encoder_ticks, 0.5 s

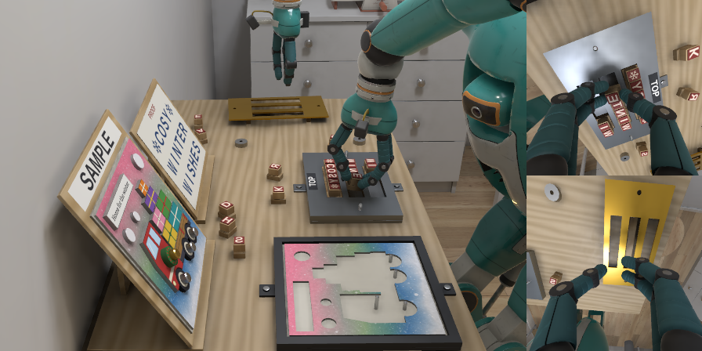R joints 129 83 -96 112 108 -82 144, 469 -253 954, 1 0 -100, -1 -100 0, 20, tips 0 -19 146, 12 18 147, -12 18 147. L joints 146 58 -117 124 -78 55 52, 429 98 895, 12 -3 -99, 83 -55 12, 15, tips 0 16 146, 12 -16 146, -12 -17 147. Torso joints 398. Base. Camera 759 965 1408, -17 -86 -49, -98 20 -1
3521,2996,956,3327,3279,1110,3687,20,0,-19,146,12,18,147,-12,18,147,3706,2712,714,3459,1159,2674,2636,15,0,16,146,12,-16,146,-12,-17,147,398,0,0,2048

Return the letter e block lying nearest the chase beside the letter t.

3521,2996,956,3327,3279,1111,3688,20,0,-20,146,12,19,147,-12,18,146,3661,2687,743,3362,1288,2740,2514,13,0,14,145,12,-16,146,-12,-15,146,398,0,0,2048
